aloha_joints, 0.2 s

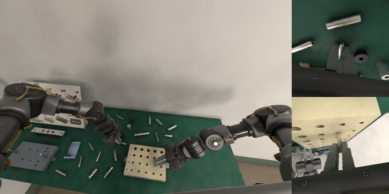R joints 60 45 -119 124 -9 -8 40, 267 -73 82, -12 80 -58, -99 -14 1, 9. L joints 79 24 -124 101 -44 -9 -129, 423 144 16, -8 -21 -97, 93 -38 0, 9. Torso joints 848. Base. Camera 129 -6 724, 68 -5 -73, -8 -100 0
[1.387, 0.419, -2.160, 1.770, -0.760, -0.149, -2.259, 0.08, 1.051, 0.785, -2.083, 2.168, -0.149, -0.142, 0.698, 0.08, 0.848, 0.000, 0.000, 0.000]

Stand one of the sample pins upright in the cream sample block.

[1.385, 0.417, -2.160, 1.768, -0.759, -0.150, -2.259, 0.00, 1.039, 0.780, -2.083, 2.151, -0.144, -0.136, 0.687, 0.00, 0.848, 0.000, 0.000, 0.000]
